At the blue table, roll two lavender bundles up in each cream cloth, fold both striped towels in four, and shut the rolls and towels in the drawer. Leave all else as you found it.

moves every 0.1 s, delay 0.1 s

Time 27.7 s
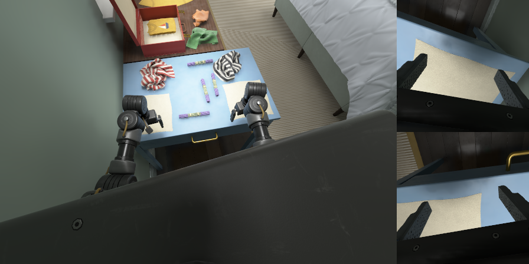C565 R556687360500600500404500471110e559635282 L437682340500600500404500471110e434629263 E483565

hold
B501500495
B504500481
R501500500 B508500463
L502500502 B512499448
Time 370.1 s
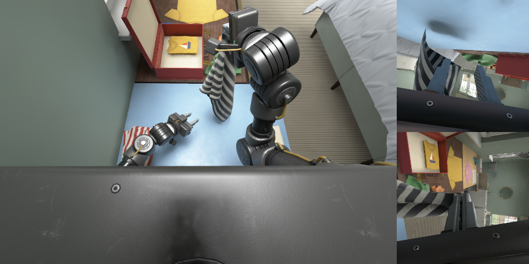C566 R516569363476535591480407531001e543622292 L492674351558550564426500567040e415636254 E500566

hold
hold
hold
hold
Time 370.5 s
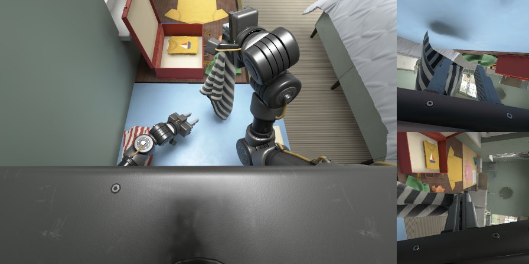C566 R516569363476535591480407531001e543622292 L492674351558550564426500567040e415636254 E500566

hold
hold
hold
hold
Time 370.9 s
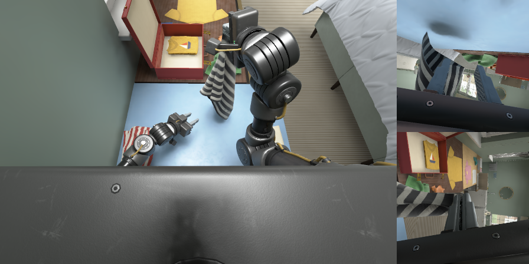C566 R516569363476535591480407531001e543622292 L492674351558550564426500567040e415636254 E500566

hold
hold
hold
hold
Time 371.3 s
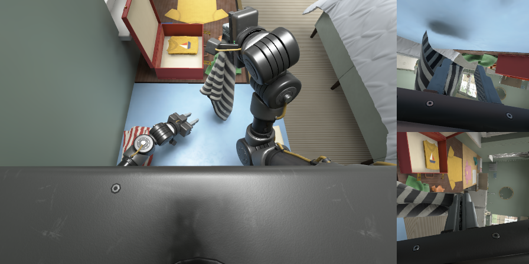C566 R516569363476535591480407531001e543622292 L492674351558550564426500567040e415636254 E500566

hold
hold
hold
L506500507501506499507
L511499514501511499514
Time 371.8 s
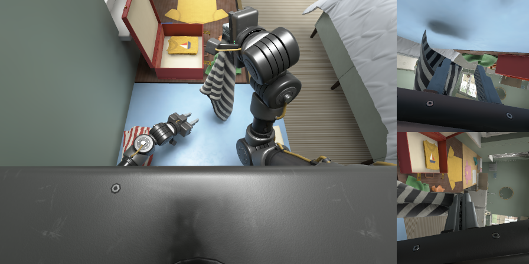C566 R516569363476535591480407531001e543622292 L492674351559550564426500568040e415635256 E500566

L513498518501513499500
R500500501 L513499518501513499516
L514499517501513499500
L513498515501513499500
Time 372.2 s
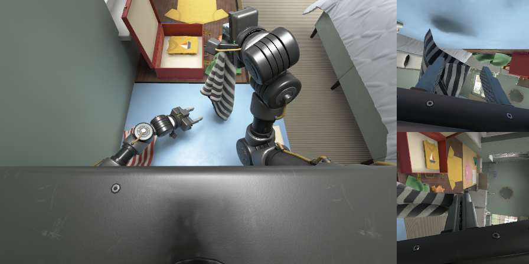C566 R516569363476535591480407531001e543622291 L497674358569548555438500578059e415633267 E500566

L508498509
L502499504500503500500
hold
hold
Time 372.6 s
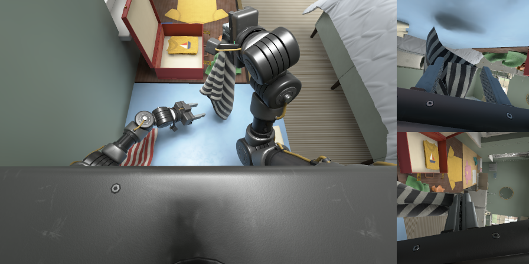C566 R516569363476535591480407531001e543622291 L500673362575547546448500585059e415630277 E500566

hold
hold
hold
hold
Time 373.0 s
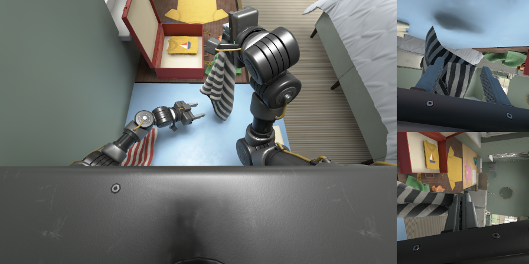C566 R516569363476535591480407531001e543622292 L500673362575547546448499585059e415630277 E500566

hold
hold
hold
hold
L506503500502496497493
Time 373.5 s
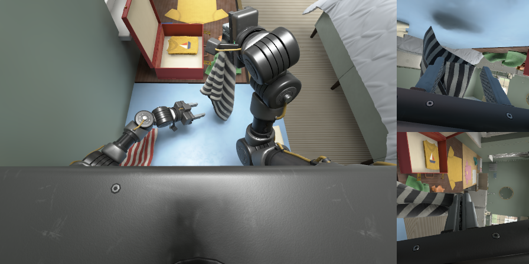C566 R516569363476535591480407531001e543622292 L500673362575547547448499585059e415630277 E500566

L512506499503492495486
L515508498504490494500
L514508498505489494481
L513509498505489494500
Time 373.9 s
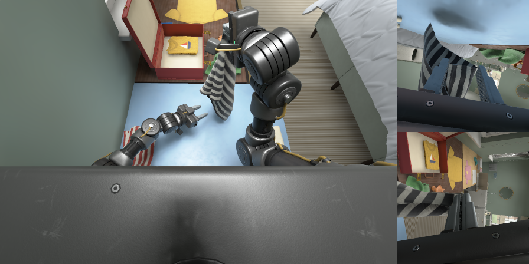C566 R516569363476535591480407531001e543622292 L505676362573540556439500579039e421632272 E500566

L513508500504490495500
L513506505503493497500
L513503509
L512500512
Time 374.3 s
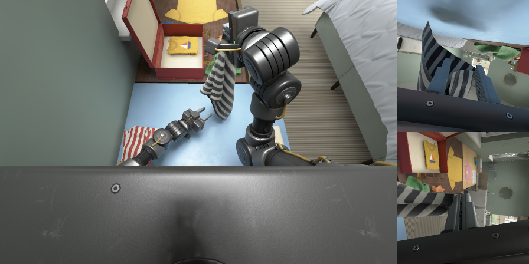C566 R516569363476535591480407531001e543622292 L510679363567533566430500571038e430635266 E500566

L512500512
L512500513
L512500511
L508496507
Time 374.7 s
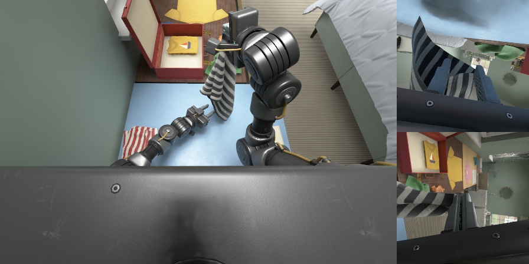C566 R516569363476535591480407531001e543622292 L516679368567532566430500571038e437633273 E500566

L503492502
L499489500
L499490500
L500490500
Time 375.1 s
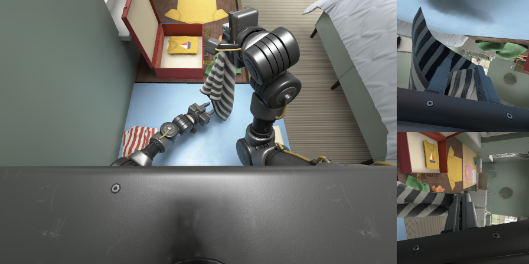C566 R516569363476535591480407531001e543622292 L516675369567533566430500571038e437633273 E500566

L500490500
L500493500
hold
hold
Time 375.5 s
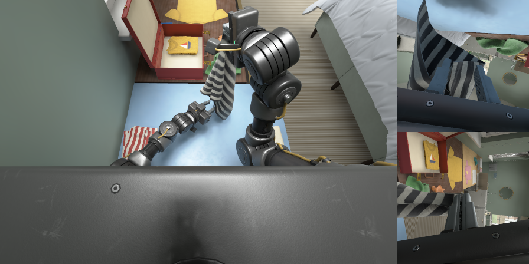C566 R516569363476535591480407531001e543622292 L516672369567533566430500571038e436633272 E500566

hold
hold
hold
hold
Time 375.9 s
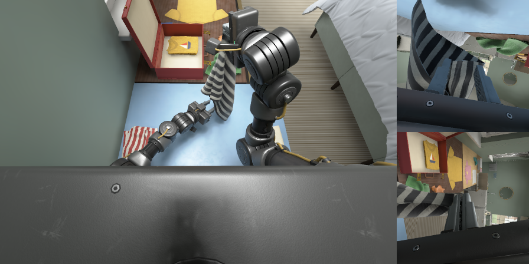C566 R516569363476535591480407531001e543622292 L516672369567533566430500571038e436633272 E500566

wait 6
L501500500500500500491
L501500500500500500482
L501500501
L501500501500500500491
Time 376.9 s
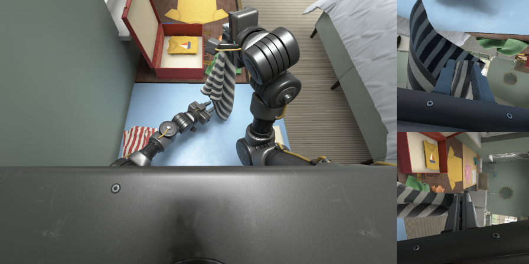C566 R516569363476535591480407531001e543622292 L516672369567533566430500571021e436633272 E500566

L501499501
L501499501
L501499501500500500496
L501500500
